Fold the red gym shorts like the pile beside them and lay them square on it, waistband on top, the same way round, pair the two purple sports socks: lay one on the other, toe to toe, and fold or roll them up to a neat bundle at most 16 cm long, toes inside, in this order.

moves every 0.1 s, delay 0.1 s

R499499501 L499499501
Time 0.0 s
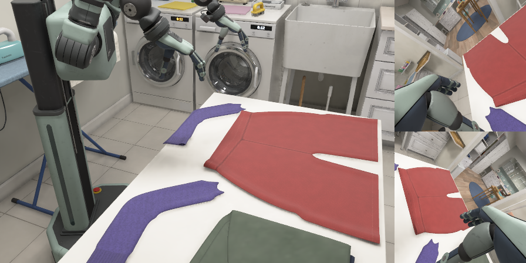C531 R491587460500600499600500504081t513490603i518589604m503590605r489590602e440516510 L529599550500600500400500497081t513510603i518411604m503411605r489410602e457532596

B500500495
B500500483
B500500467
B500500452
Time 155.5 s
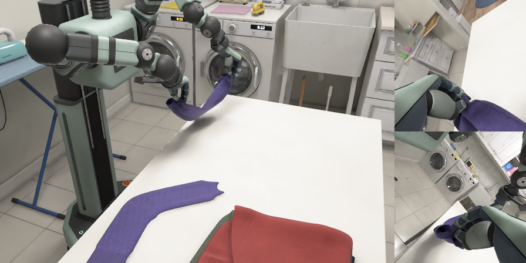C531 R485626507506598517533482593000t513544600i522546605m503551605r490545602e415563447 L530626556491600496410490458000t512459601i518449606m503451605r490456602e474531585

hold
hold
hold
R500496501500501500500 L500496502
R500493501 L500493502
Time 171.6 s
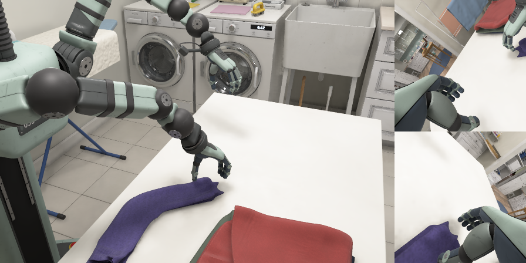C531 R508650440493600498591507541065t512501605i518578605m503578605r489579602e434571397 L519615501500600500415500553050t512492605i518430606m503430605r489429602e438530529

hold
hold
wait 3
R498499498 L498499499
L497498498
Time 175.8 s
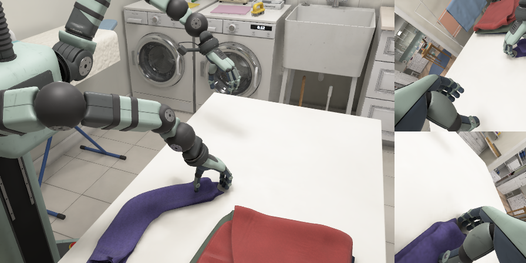C531 R509659440495600497591506541065t512500605i518578605m504578605r489579602e436577398 L518614500500600500416500554050t512492605i518430606m503430605r489429602e438530529

hold
Rm500501501
Ri499500500
hold
Rm499501501
Ri500499500m499498501r500499500
R497503499m500499500r500496500
R496503498501500502500t500508500i500496500m500497500r500494500
R495503498t501519500i500490501m500494500
R494503498t501522499i500488500m500492500r500496500
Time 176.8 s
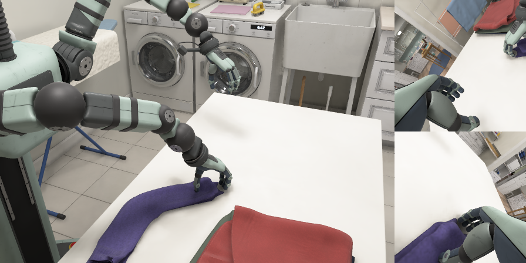C531 R509659440495600498591506541056t512507605i517575606m503577605r489574602e436577397 L518614501500600500416500553050t512492605i518430606m503430605r489429602e438530529

R494503498t502528495i500482499m500488499r500496500
R495503497t502524493i500480497m500487498r500493500
R496503497t499486501i501500500m500499501r500498500
R496502498499499501500t498479503i501504500m500499501r500496500
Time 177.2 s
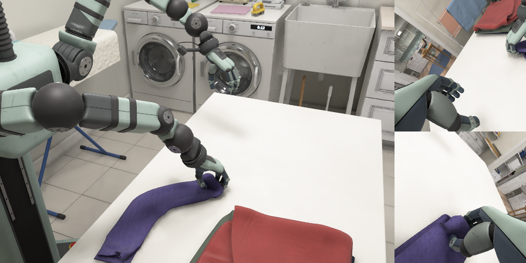C531 R508659440494600498591506541016t514533601i517558604m503564604r489568602e436577396 L518614500500600500416500554050t512492605i518430606m503430605r489429602e438530529

R496501498t498473502i501510501m500503501r500499500
R496502498499500502500t499485500i500505501m500499501r500496500
R496502498t500491500r500498500
R496503498499500502500t500497500i500501500m500499500
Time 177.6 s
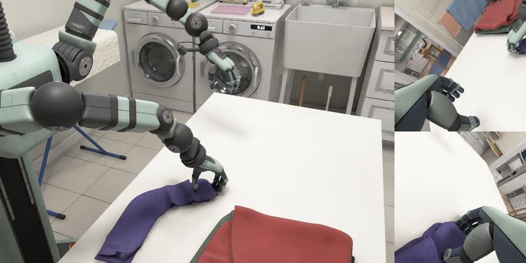C531 R507659439493600497591508541047t512505604i518565605m503565605r489565602e435576396 L518614501500600500416500554050t512492605i518430606m503430605r489429602e438530529

R495503498t501506500i500497500m500496500r500497500
R495503498499500502500t500512500i500495500m500495500r500495500
R495503498t500513500i500495500
R495503498499500502500t500511500i500495500m500496500r500495500
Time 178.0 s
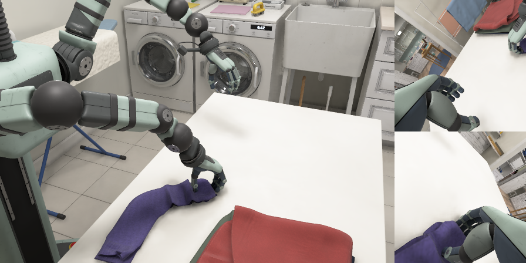C531 R506658439492600497591509541036t512514604i518565605m503561605r489561602e435576396 L518614501500600500416500554050t512492605i518430606m503430605r489429602e438530529

R495503497498500502500t500504500i500495500m500496500
R495503497498500503500t500504500m500496500r500496500
R495503497t500504500i500495500m500496500r500497500
R495503498499500502500i500493500m500496500r500496500
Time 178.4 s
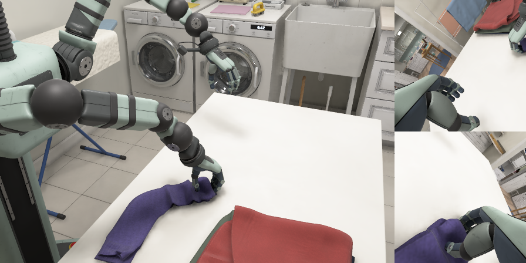C531 R505658439490599496591511541027t512520604i518563606m503556605r489557602e435575396 L518614501500600500416500554050t512492605i518430606m503430605r489429602e438530529

R495503497499500502500t500504500i500490500m500496500r500496500
R495503497499500503500t500504500i500493500m500496500r500496500
R495502497t500504500i500494500m500496500r500496500
R495502498498500502500t500504500i500494500m500496500r500496500
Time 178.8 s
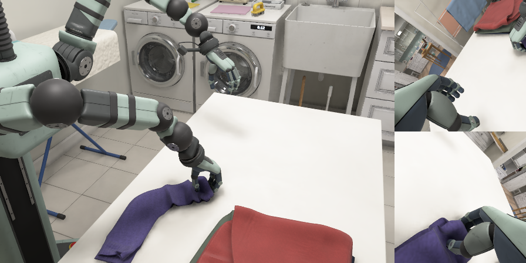C531 R504658438487599495590513541016t513524605i518556606m503552605r489552603e435575396 L518614500500600500416500554050t512492605i518430606m503430605r489429602e438530529

R495502498t500504500i500494500r500496500
R495502498499500502500t500505500i500493500m500496500r500496500
Rt500505500i500493500m500495500r500494500
R496502498499500502500t500505500i500493500m500495500r500494500
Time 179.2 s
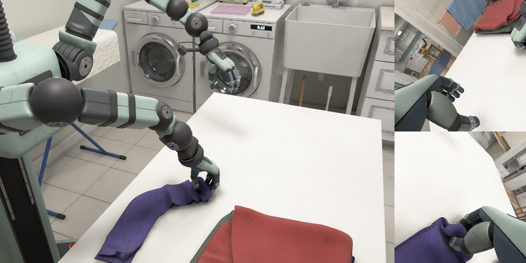C531 R503659438486599494590515541006t513529605i518548606m503547606r489547603e435575396 L518614500500600500416500554050t512492605i518430606m503430605r489429602e438530529

Rt500505500i500493499m500494500r500494499
Rt500506500i500492498m500494500r500494499
Rm500493499r500495500
Rt501512496i499492497m500496497
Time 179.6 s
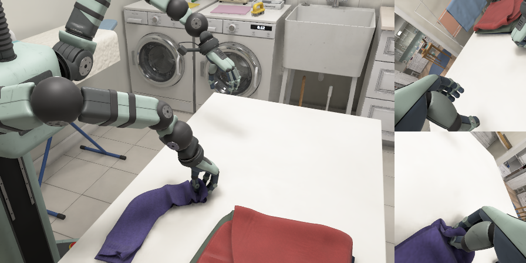C531 R503659438485599494590517541002t513529606i519544606m503543607r489540602e435574397 L518614501500600500416500554050t512492605i518430606m503430605r489429602e438530529

R497503499t502526489i497484493m501491495
Rt504537481i496478489m502488493
R498502499t505539479i496477488m502486493
hold
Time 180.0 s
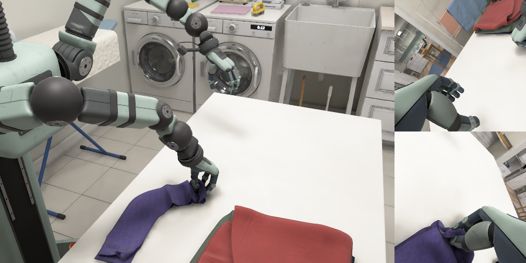C531 R503659437485599493590517541001t512530606i519543606m501543606r489538603e435574397 L518614501500600500416500554050t512492605i518430606m503430605r489429602e438530529

Rm503487493
R498501499
R497497499501500498500
R495492498502499497500
R493486497502499496500
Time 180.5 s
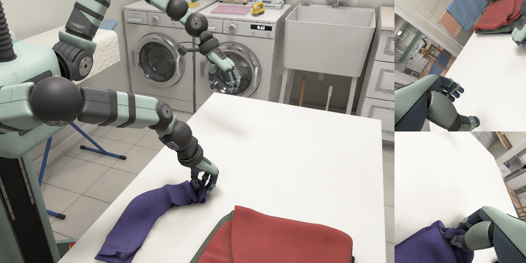C531 R502658437486599494590515541001t512530606i518544606m504543607r489538603e434573395 L518615501500600500416500554050t512492605i518430606m503430605r489429602e438530529

R492483497502499495500
R491483496503499494500
R490483496503498494500
R489483495503497494500
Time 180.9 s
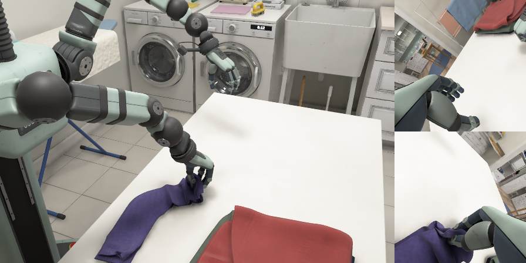C531 R500652436493600497590507543001t513530606i518544606m504544607r489538603e431567388 L518614501500600500416500554050t512492605i518430606m503430605r489429602e438530529

R488483494503496495500
R488485494503496495500
R487486494503496495500
R487487494503497495500
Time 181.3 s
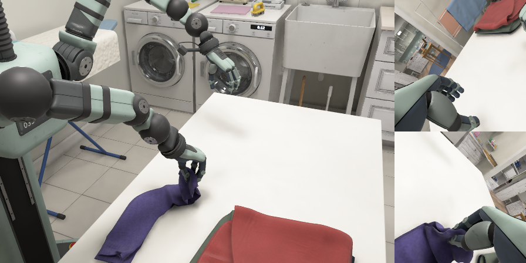C531 R496645434502600501588498548001t513530606i518544606m504544607r489538603e426563379 L518614500500600500416500554050t512492605i518430606m503430605r489429602e438530529

R487489494503497496500
R488491495503497496500
R490493495502498497500
R493495497501499498500
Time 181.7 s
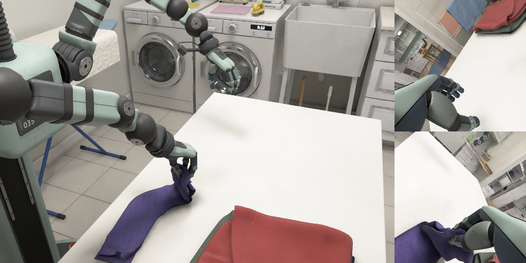C531 R491641432508600505585491551001t513530606i518544606m504544607r489538603e421561373 L518614500500600500416500554050t512492605i518430606m503430605r489429602e438530529

hold
hold
hold
R499500499
hold
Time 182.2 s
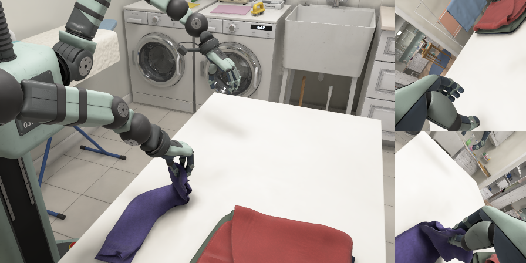C531 R490640431509599505585490552001t513530606i518544606m504544607r489538603e421560372 L518614500500600500416500554050t512492605i518430606m503430605r489429602e438530529

R499501498
hold
hold
hold
R494494498501498498500
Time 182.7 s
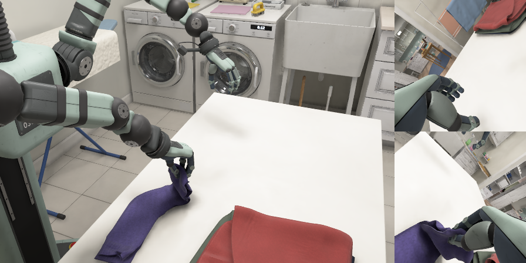C531 R491640431509599505585490552001t513530606i518544606m504544607r489538603e421561372 L518614500500600500416500554050t512492605i518430606m503430605r489429602e438530529

R488488495503496497500
R484485493504495496500
R483485492504494495500e483501478
R483487492504493495500e482504476
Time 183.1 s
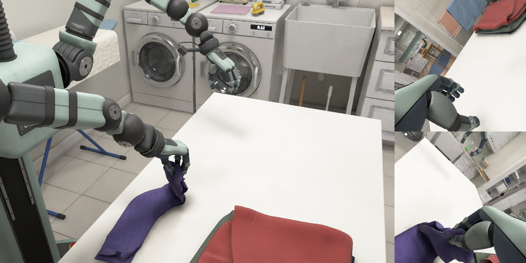C531 R486636429513599509582484556001t513531606i518544606m504544607r489538603e414560365 L518614500500600500416500554050t512492605i518430606m503430605r489429602e438530529

R483488491504493495500
R483491490505493494500
R483494488505493494500
R484498487506492495500
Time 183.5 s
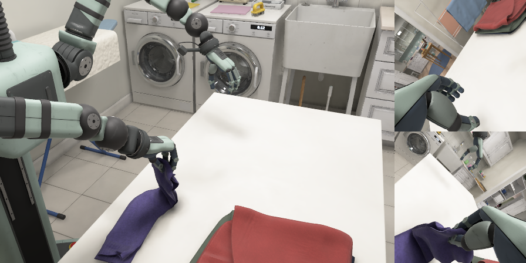C531 R481632426519597516575475562001t513531606i518544606m504544607r489538603e408561357 L518614500500600500416500554050t512492605i518430606m503430605r489429602e438530529

R485500486506492495500
R486503486506492495500
R487505486506492495500
R488508487506492495500
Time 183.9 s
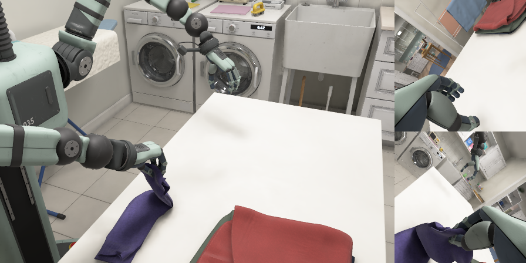C531 R474632420524593527564464568000t513531606i518544606m504544607r489538603e398569346 L518614500500600500416500554050t512492605i518430606m503430605r489429602e438530529

R488510487506493495500
R490511487505494495500
R491512487505494496500
R493512489504495497500
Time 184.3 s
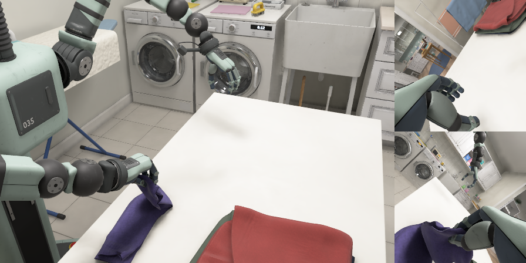C531 R470637414528589536554454570000t513531605i518544606m504544607r489538603e392576341 L518614500500600500416500554050t512492605i518430606m503430605r489429602e438530529

R495511491503496497500
R497507495502497498500
R498502498
hold
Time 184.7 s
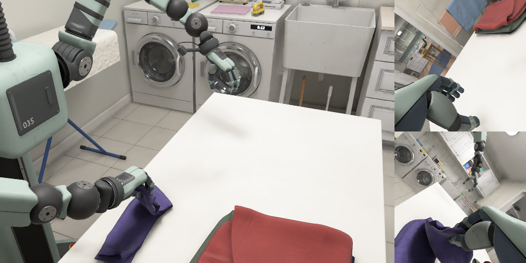C531 R469641411528587541549450571000t513531605i518545606m504544607r489538603e391579340 L518614500500600500416500554050t512492605i518430606m503430605r489429602e438530529

hold
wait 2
R499499502
hold
hold
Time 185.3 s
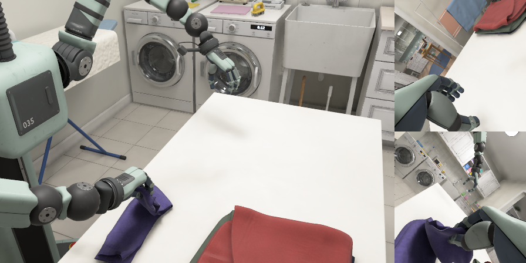C531 R468641411528587541549450571000t513531605i518545606m504544607r489538603e391579340 L518614500500600500416500554050t512492605i518430606m503430605r489429602e438530529

hold
hold
R497501496501499499500
R495504492502498498500
R494507488503497498500
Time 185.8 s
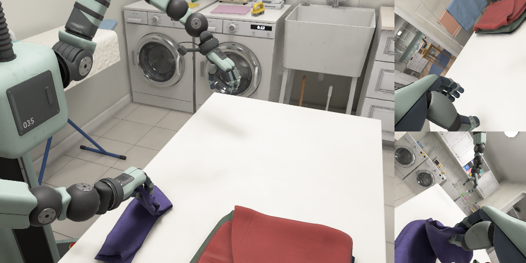C531 R468641410529586543547448571000t513531605i518545606m504544607r489538603e390580339 L518614500500600500416500554050t512492605i518430606m503430605r489429602e438530529

R494508487504496498500
R493510487504496497500
R493511487504496497500
R493512488504495498500
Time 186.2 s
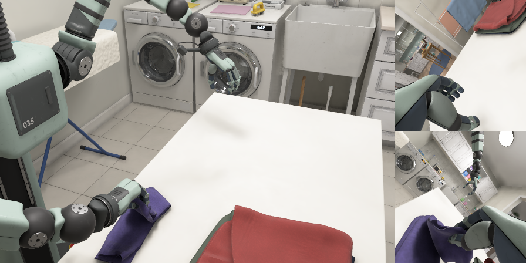C531 R466645405529583548542444571000t514531605i518545606m504544607r489538603e388584338 L518614500500600500416500554050t512492605i518430606m503430605r489429602e438530529

R494513489504495498500
R494513490504496498500
R495513491504497498500
R496512492503498498500
